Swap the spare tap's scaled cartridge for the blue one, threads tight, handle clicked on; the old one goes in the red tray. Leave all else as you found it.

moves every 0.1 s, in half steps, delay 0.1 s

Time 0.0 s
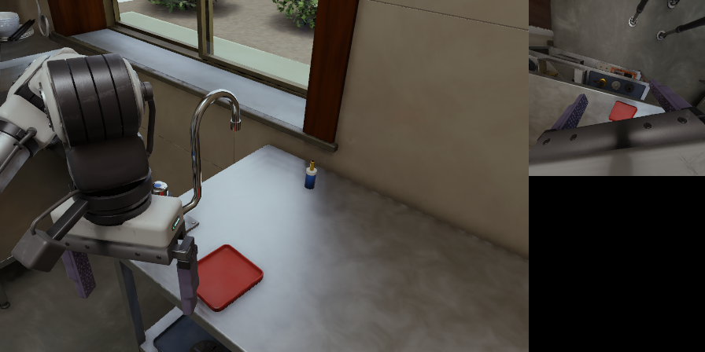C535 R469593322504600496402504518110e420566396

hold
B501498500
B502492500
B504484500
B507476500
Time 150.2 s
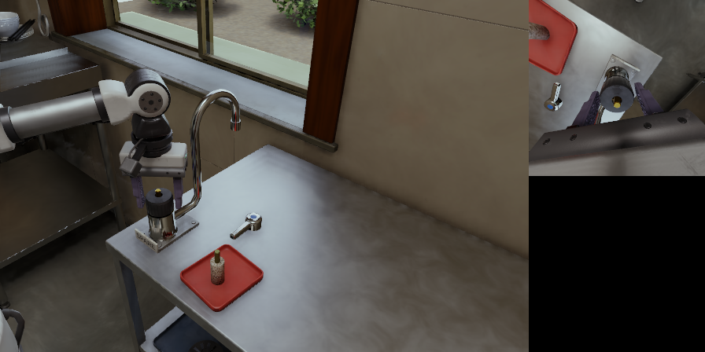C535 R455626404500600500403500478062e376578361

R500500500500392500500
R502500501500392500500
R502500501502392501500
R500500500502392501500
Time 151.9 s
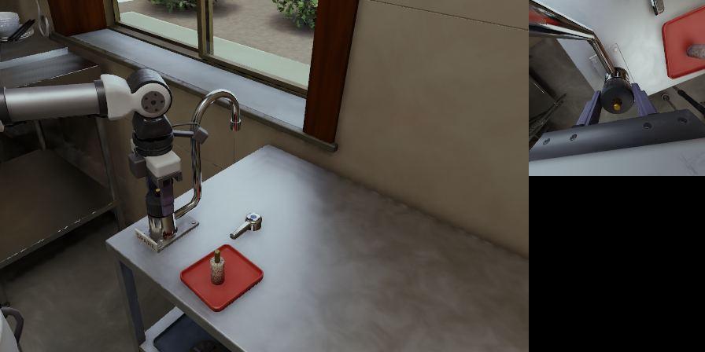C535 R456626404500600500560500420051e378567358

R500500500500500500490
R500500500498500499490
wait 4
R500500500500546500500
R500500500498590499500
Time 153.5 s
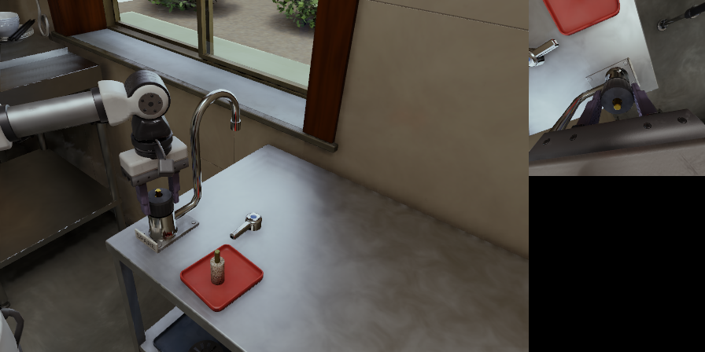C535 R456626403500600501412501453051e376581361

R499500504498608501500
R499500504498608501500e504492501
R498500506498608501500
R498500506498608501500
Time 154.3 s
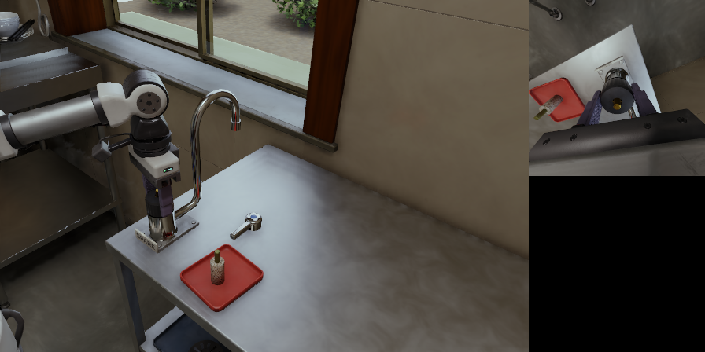C535 R455626404500600500445500584051e376586363

hold
R501500502
hold
R500500500500492500500
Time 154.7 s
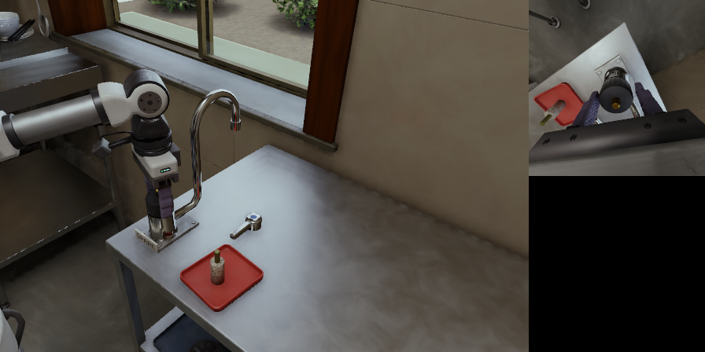C535 R455626404500600500446500584062e376586363

R500500500499454502500
R500500500499414502500
R502500501502396501500e500472494
R502500501502392501500
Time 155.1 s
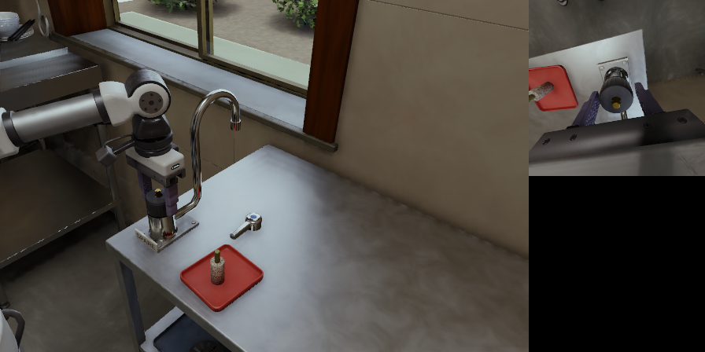C535 R455627404500600500411500546062e376583362

R500500500500392500500
R500500500500392500500
R500498500502392501500
R500500500502392501500
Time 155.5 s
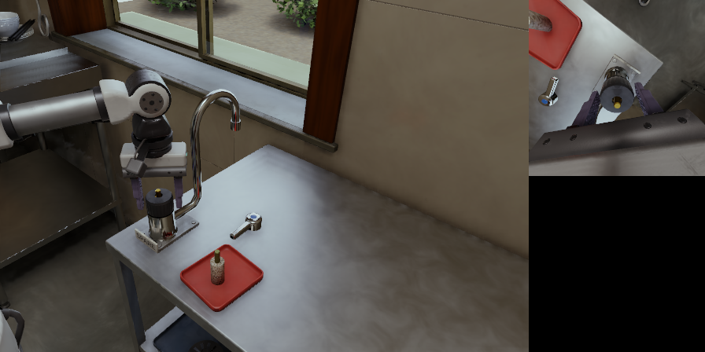C535 R455627404500600500405500468062e376577361

R500500500500392500500
R502500501500392500500
R502500501502392501500
R502498501502392501500
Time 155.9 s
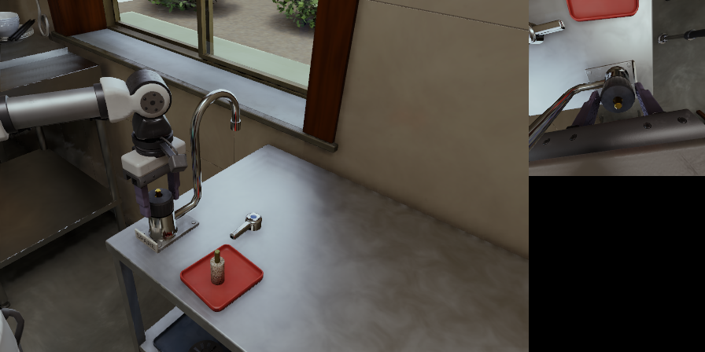C535 R456627404499600500467500406062e377571359

R500500500500392500500e502482494
R500500500500392500500e501494498
R502500501502392501500
R502500499502400501500e499506502
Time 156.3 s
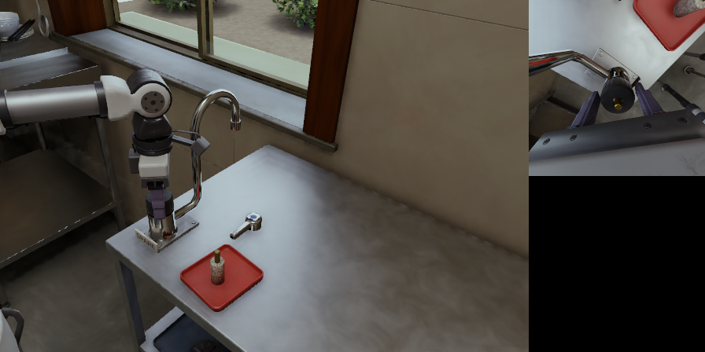C535 R456627404500600500536500407062e378567358

R501500498500438500500
R500500500500478500500e496518505
R500498500500496500500
R500500500500500500460
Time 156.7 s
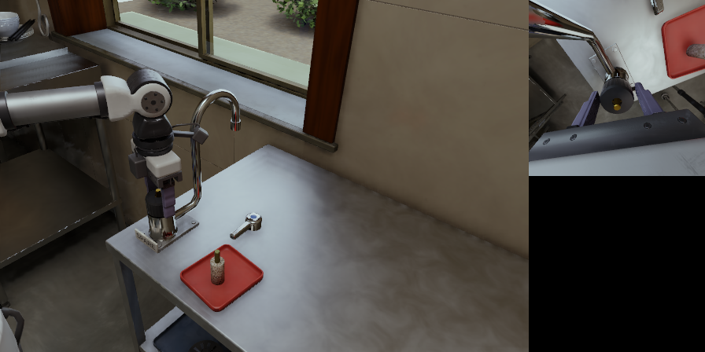C535 R456626404500600500560500420062e377570359

R499502502500500500460
R500500500500500500460
R500500500
hold
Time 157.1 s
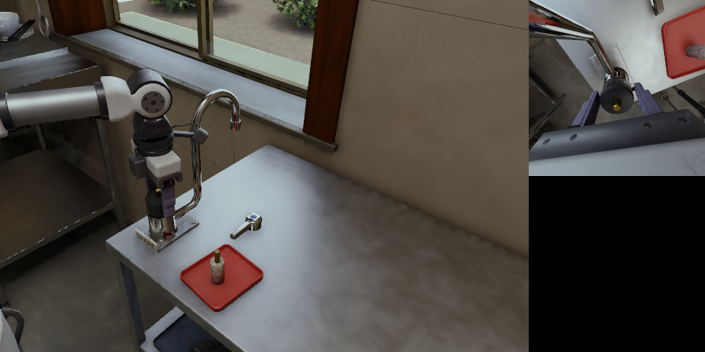C535 R456626404500600500560500420051e377570359

R501500498500500500490
R501500498500500500490
R501500498500502500490
hold
R500500500500500500500
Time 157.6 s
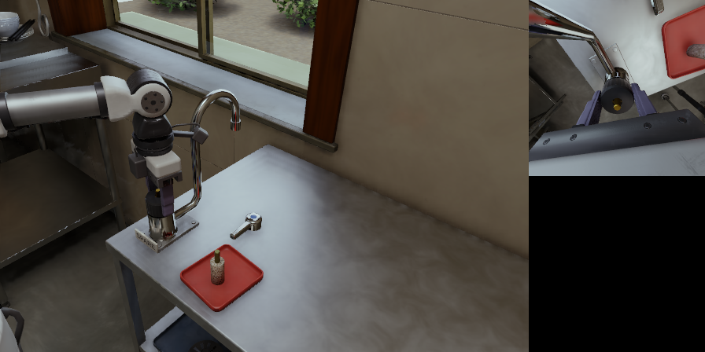C535 R456626404500600500560500420051e377570359

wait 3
R501500498500544500500
R501500498498590499500
R500500500498608499500
R498500499498608499500
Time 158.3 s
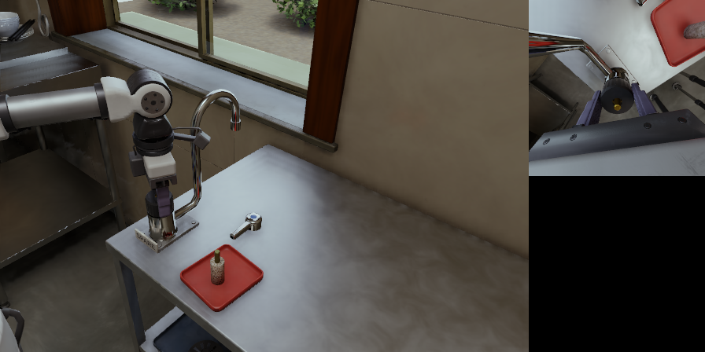C535 R456626404500600500522500402051e377575360

R498500499498606499500
R498500501498606499500
R498500501498608499500
R498500501498608499500
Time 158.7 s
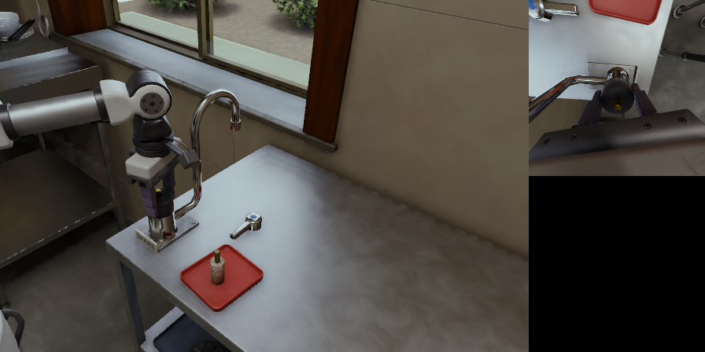C535 R456626403500600501438501422051e376581361

R497502503498608499500
R497500503496608501500e502494501
R499500504498608501500e502486499
R498502506498608501500
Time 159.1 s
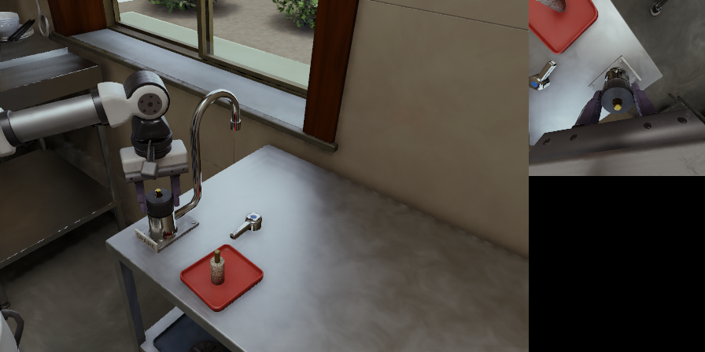C535 R455627403500600500400500491051e376582361

R498502506498608501500
R498502506500608500500
R501502504500608500500
R501502504500600500511
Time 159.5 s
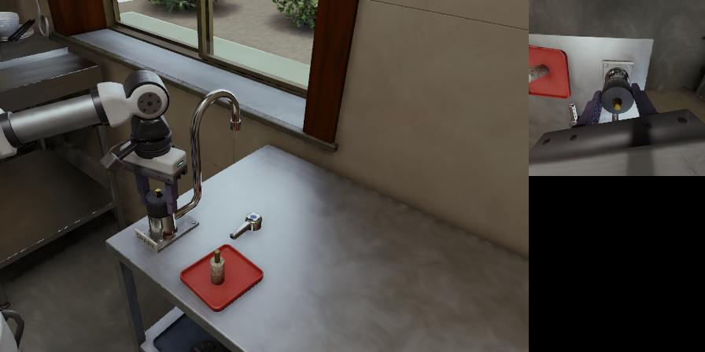C535 R455627403500600500424500565051e376586363

R501502504500562500500
R501502502500522500500
hold
hold
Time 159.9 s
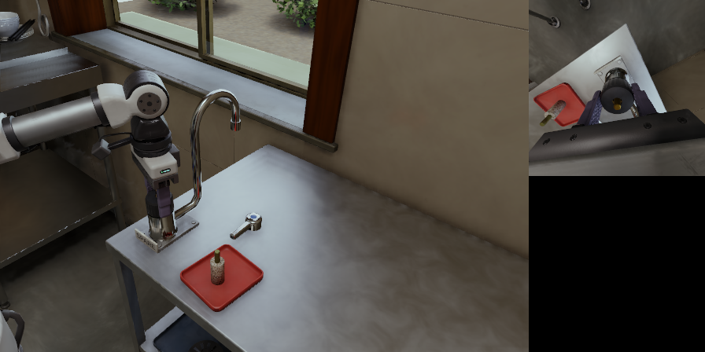C535 R455627404500600500445500584061e376588363

hold
R500498500500494500500
R500500500500456500500
R500500500500414500500
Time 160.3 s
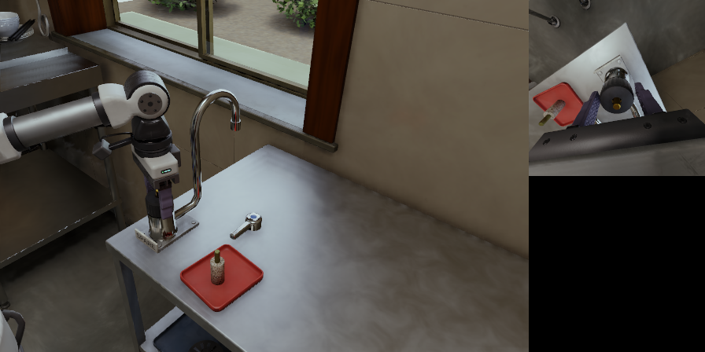C535 R455627404500600500441500581062e376587363

R500500500500396500500
R500500500500392500500
R502500501500392500500
R502500501502392501500
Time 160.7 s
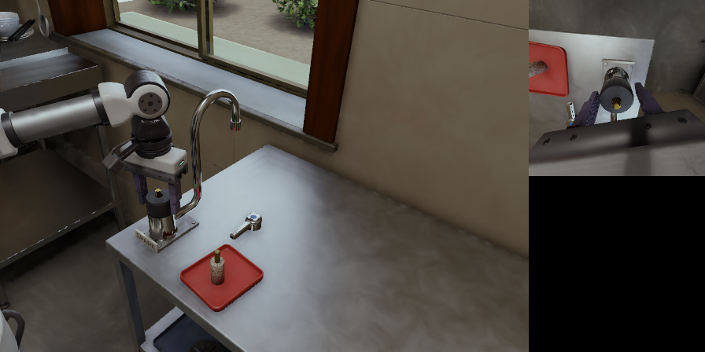C535 R455627404500600500400500507062e376583362

R499500502501392502500
R500498500500392500500
R500498500500392500500
R500500500500392500500e501464490
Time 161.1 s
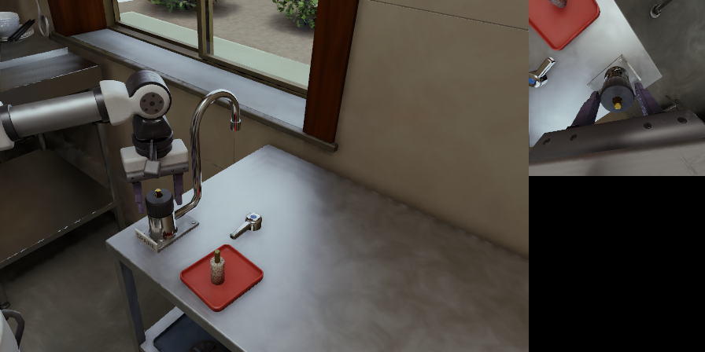C535 R455627404500600500425500433062e376577361

R502500501502392501500
R502500501502392501500
R502500501500392500500
R500500500500392500500
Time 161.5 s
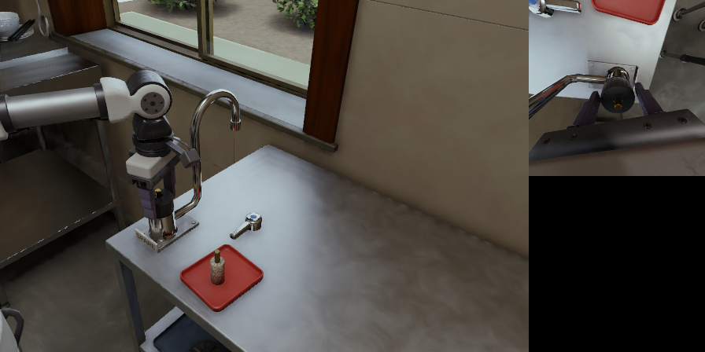C535 R456627404500600500496500400062e377570359

R500500500502392501500e501496498
R500500500502400501500e499508502
R502500501500438500500
R502498501500476500500
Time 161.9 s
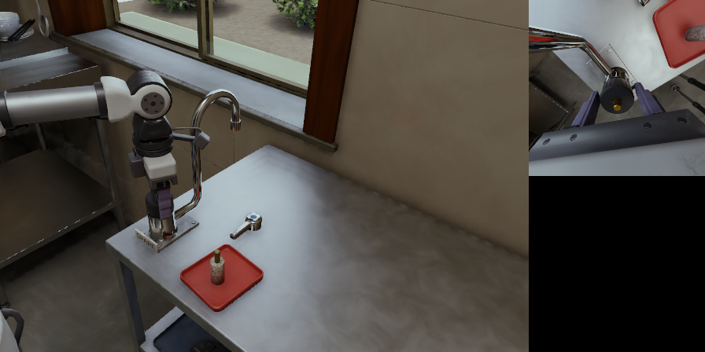C535 R456627404500600500557500418062e377569358

R500500500500496500500
R500500500500500500460
R500500500500502500460
R500500500500502500460
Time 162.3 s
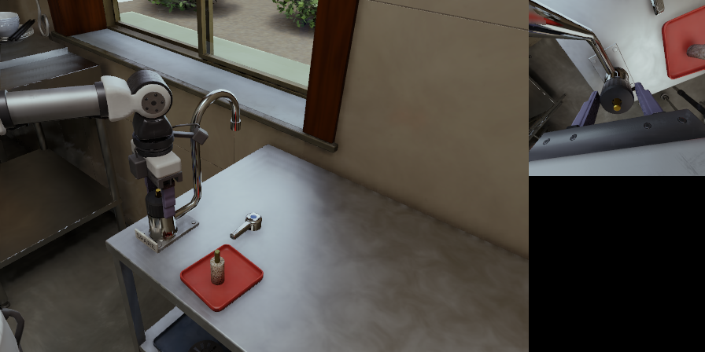C535 R456627404500600500560500420062e378569358

R500500500500500500460
R501500498500500500490
R501500498500500500490
R501500498500500500490
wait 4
R501500498500544500500
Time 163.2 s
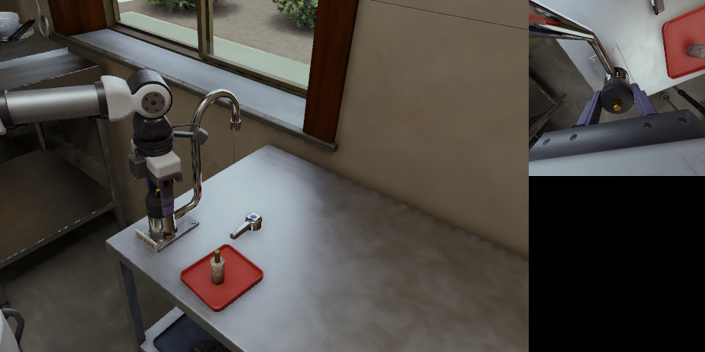C535 R456627404500600500560500420051e378569358

R501500498498590499500
R499500498498608499500
R498500499498608499500
R498500499498608499500
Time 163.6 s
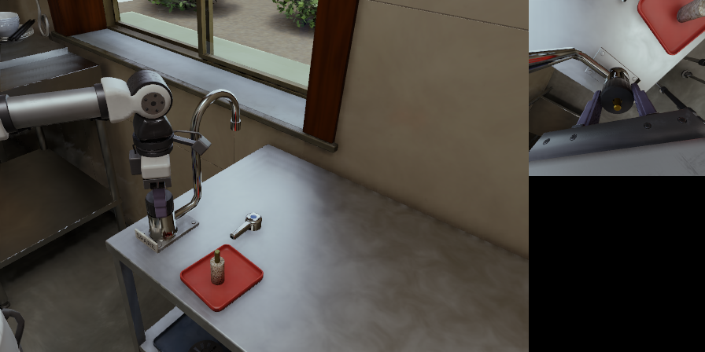C535 R456627404499600501492501400051e377575360

R498500501498608499500
R498500501498608499500
R498500501496608499500
R497502503496608499500
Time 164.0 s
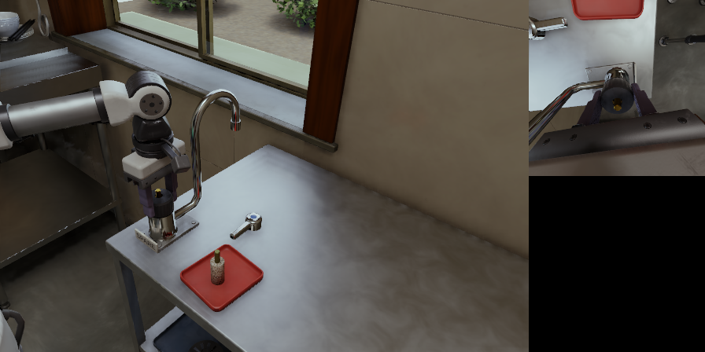C535 R456627403500600501430501429051e376581361

R497502503498608501500
R499502504498606501500e502492501
R499502504498606501500e501484498
R498502506500608500500
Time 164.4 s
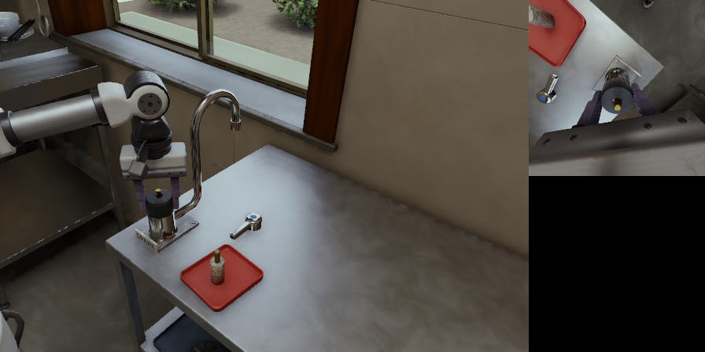C535 R455627403500600500401500510050e376582362

R498502506500608500500
R499502504500608500500
R501502504500600500511
R501502504500564500500
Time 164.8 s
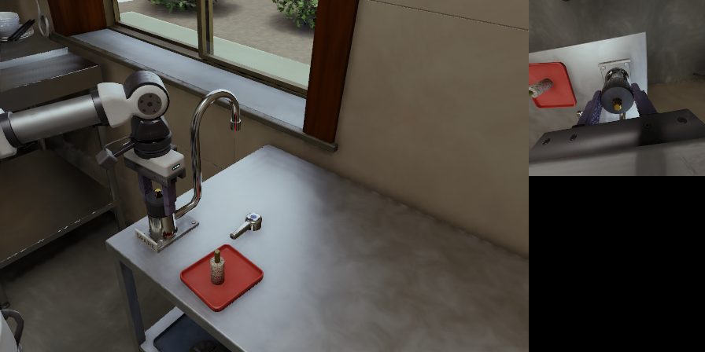C535 R455627403500600500431500572050e376586363

hold
hold
hold
hold
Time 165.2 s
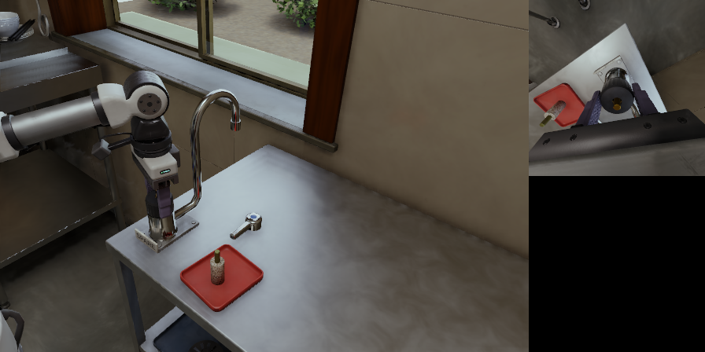C535 R455627404500600500445500584061e376587363

R500498500500492500500
R500498500500456500500
R500500500500416500500
R500500500500396500500
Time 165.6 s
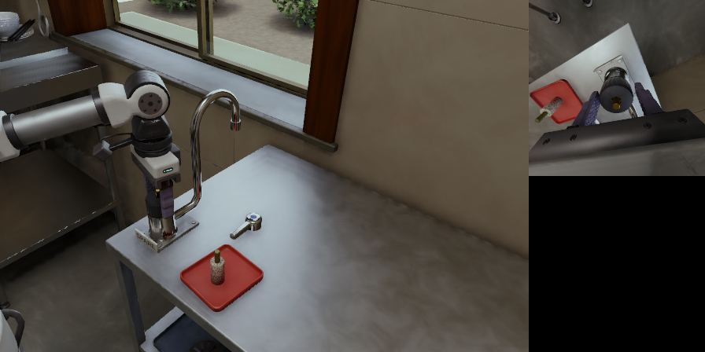C535 R455627404500600500428500570061e376585363

R500500500500392500500
R500500500500392500500
R500500500502392501500
R502500501502392501500
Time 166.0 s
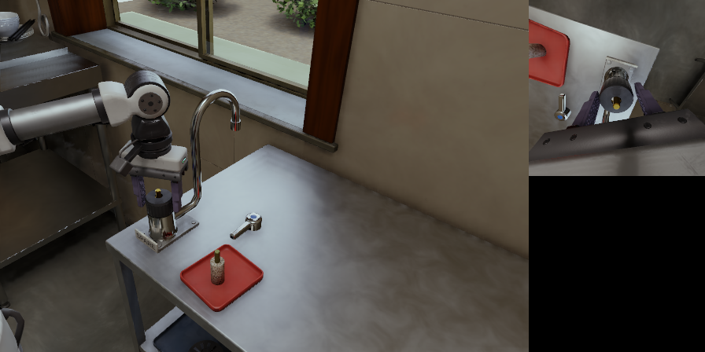C535 R455627404500600500401500487061e376580361

R502500499500392500500
R500500500500392500500
R500498500500392500500
R502500501500392500500e505464491
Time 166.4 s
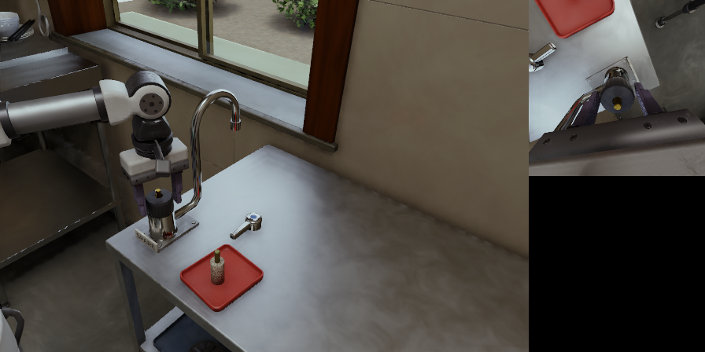C535 R455627404500600500440500420061e376574360

R502500501500392500500
R500500500502392501500
R500500500502392501500e503488497
R502500501500392500500e500500500
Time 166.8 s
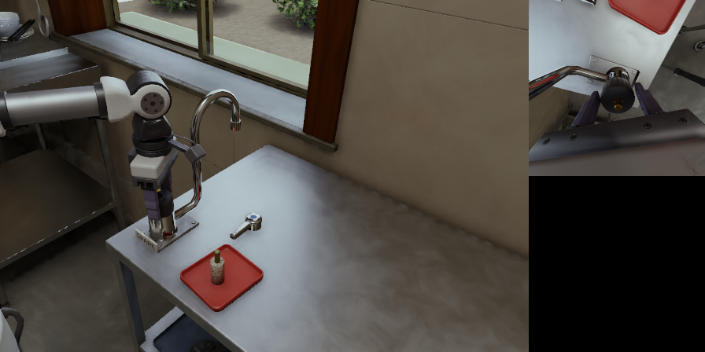C535 R456627404500600500506500400061e377568358

R502500501500400500500
R500500500500436500500
hold
R500500500
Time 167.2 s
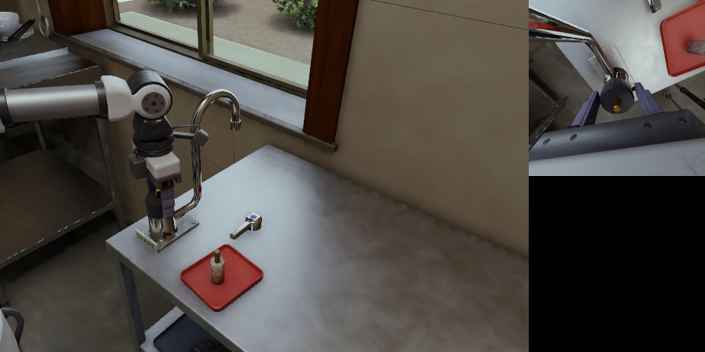C535 R456627404500600500560500420061e378566358

R500500500500500500460
R500500500500500500460
R500500500500500500460
hold
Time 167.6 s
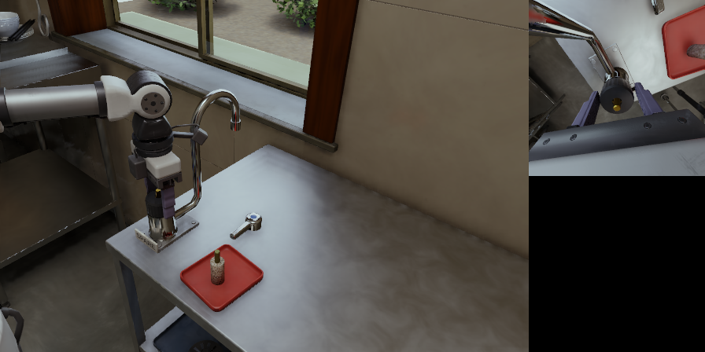C535 R456627404500600500560500420051e378566358

R500500500500502500460
R500500500500502500490
R500500500500500500490
R500500500500500500490
hold
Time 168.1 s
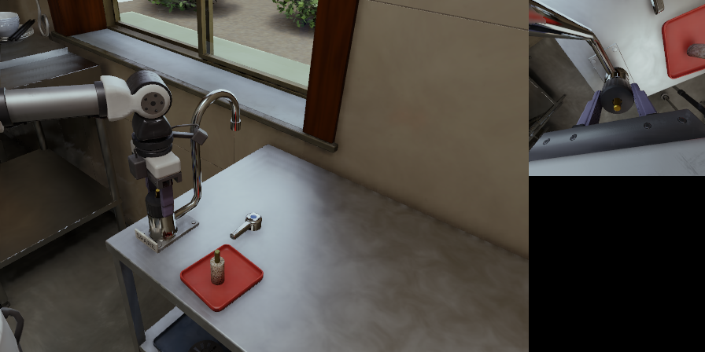C535 R456627404500600500560500420050e378567358

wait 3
R500500500500544500500
R501500498500588500500
R500500500500606500500
R500500500498608499500
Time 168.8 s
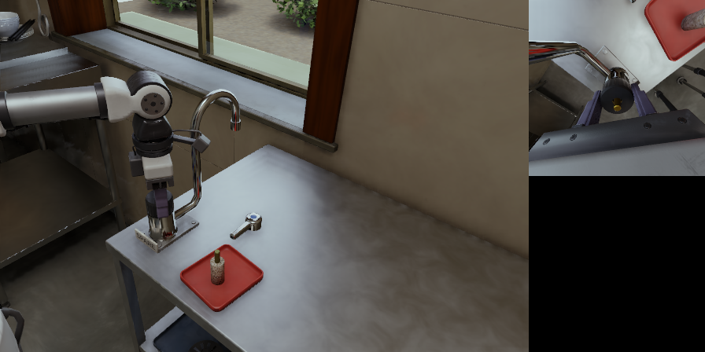C535 R456627404500600500513500401050e377571359

R500500500498608499500
R498500501498608499500
R498500501498608499500
R499500502498608499500
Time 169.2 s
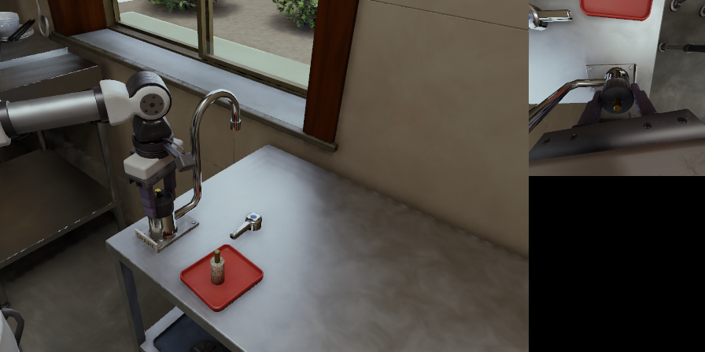C535 R456627404500600501437500422050e376578361

R499500502498608499500
R499500502498608499500
R499500504498608499500
R499500504496608501500e505496504
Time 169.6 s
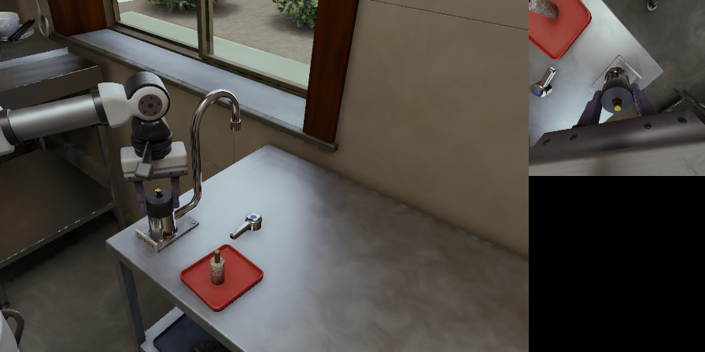C535 R455627403500600501400500491050e376583362

R499500504498608501500e501486498
R499500504498608501500
R499500504498608501500
R499500502498602501500
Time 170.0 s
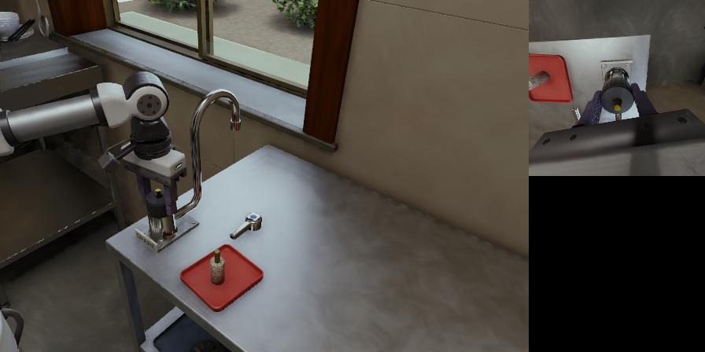C535 R455627404501600501422500563051e376584362

R498500499498570501490
R498500499500532500490
R499500502500510500490
hold
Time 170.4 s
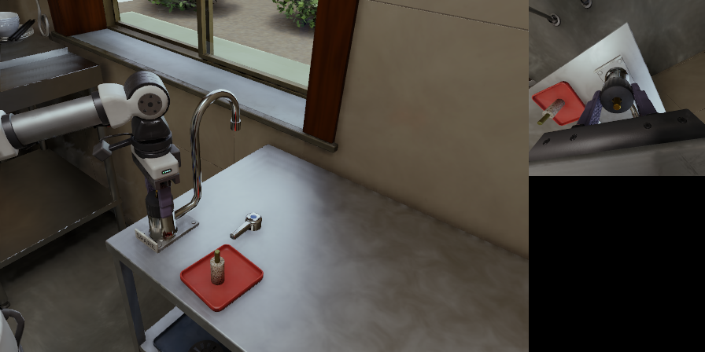C535 R455627404500600500443500582051e376586363

hold
hold
hold
hold
R499500502500506500520
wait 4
R500500500
hold
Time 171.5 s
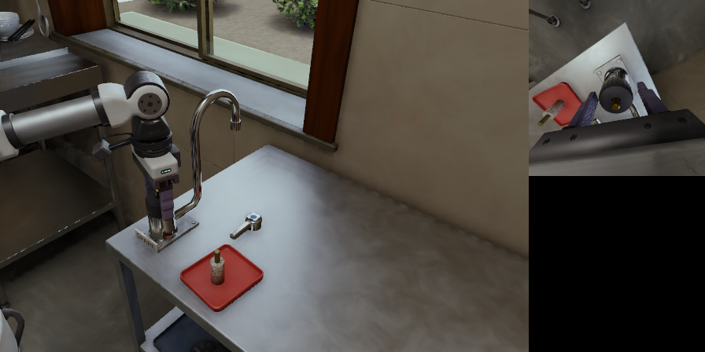C535 R455627404500600500445500584071e376586363

hold
hold
hold
R500472500
R500446500
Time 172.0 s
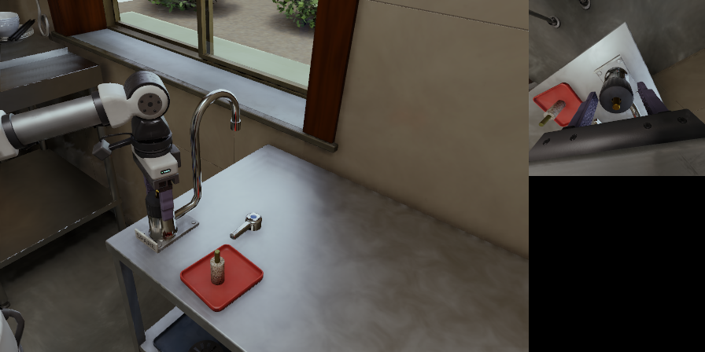C535 R455625404500600500446500584071e376585363

R502438501500498500500
R511446503502492499487
R541472510512472495500
R572500518522450490500
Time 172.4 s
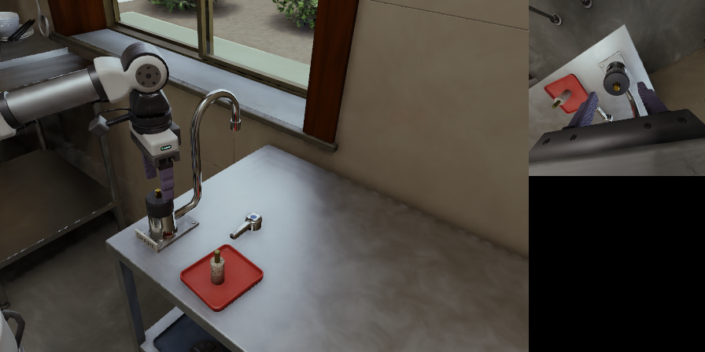C535 R459614405502600504438498578071e379578364

R594520522527438485500
R601530524529434481500
R601536524525444478500
R600540522518458480500
